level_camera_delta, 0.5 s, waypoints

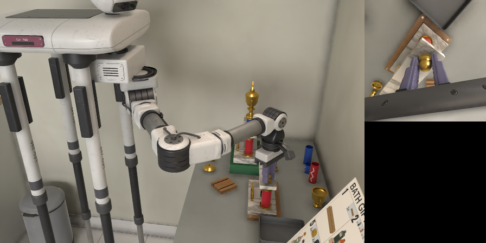R 281 703 990, 0 100 -1, -75 0 -66, 23. Base. Camera 856, -1 44 90, 100 3 0

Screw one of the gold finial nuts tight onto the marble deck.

R499500500500622500490 B500500500
